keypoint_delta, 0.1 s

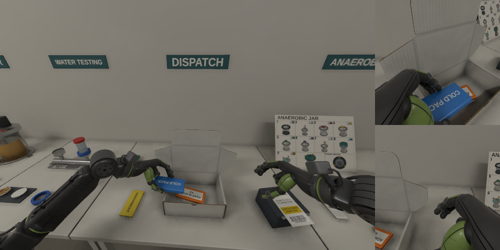R 237 346 290, -54 80 27, 28 -13 95, 67, tips 15 6 125, 24 88 126, 7 88 125, -10 40 66, -21 39 60. L -84 412 345, 56 80 -20, -37 3 -93, 54, tips 15 -15 124, 24 -83 125, 6 -85 125, -10 -44 56, -22 -42 51. Base. Camera 1339, 0 44 90, 100 0 0

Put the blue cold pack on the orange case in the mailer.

R501500500497501496500500505t500500500i500499500m500500500r500500499l500500500 L553501493511501525491501501t501483497i499505500m500512497r500500500l500500500
